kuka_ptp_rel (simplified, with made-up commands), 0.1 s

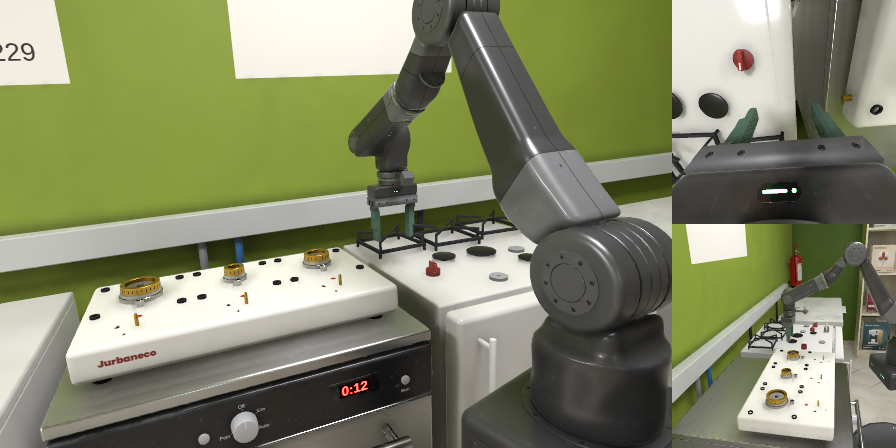R joints 11 44 72 0 64 4, 604 -168 945, 0 1 -100, 26 97 1, 76. Torso joints 444. Base. Camera -159 528 1215, 80 -56 -23, -58 -81 -7

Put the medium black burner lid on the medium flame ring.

PTP_REL {A1 2.68, A2 1.26, A3 -0.77, A4 0.01, A5 -0.49, A6 -2.68}
